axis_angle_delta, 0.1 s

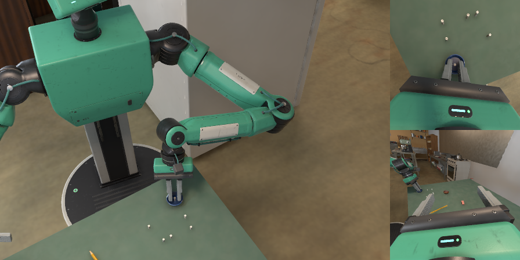R 610 -345 250, 36 93 -7, 90 -33 28, 110. L 468 104 23, 39 -14 -91, -34 -94 0, 15. Camera 1139 -91 1113, -62 24 -75, 37 93 -1

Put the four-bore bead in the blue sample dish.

right position: 0.0 0.0 0.0; rotation: -0.69 -0.71 -0.10 0.1
left position: 0.0 0.0 0.0; rotation: -0.82 -0.56 -0.15 0.1; gripper: 2.1
